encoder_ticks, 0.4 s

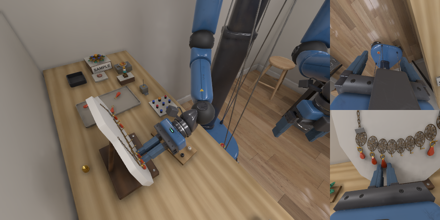R joints -3 3 78 -77 -51 -91, 582 -361 94, 63 -73 -28, -75 -66 1, 14. L joints -18 7 106 0 -114 18, 451 96 121, 0 0 -100, 0 -100 0, 94. Torso joints 802. Base. Camera 773 -291 509, -67 -6 -74, -13 99 4
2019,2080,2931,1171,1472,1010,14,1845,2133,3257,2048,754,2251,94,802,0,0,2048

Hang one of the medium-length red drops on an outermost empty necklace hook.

2019,2080,2932,1172,1472,1009,29,1845,2133,3257,2048,754,2251,94,802,0,0,2048
